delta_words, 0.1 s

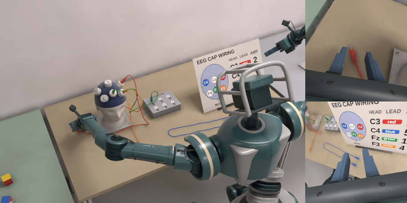R 519 991 1472, -64 71 27, 59 24 77, 27. L -423 1297 1328, -40 70 59, 82 0 57, 38. Base. Camera 2116, -2 66 75, 100 3 0

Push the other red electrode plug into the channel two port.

R right 0 L right 0 tipaway 0 B500500500
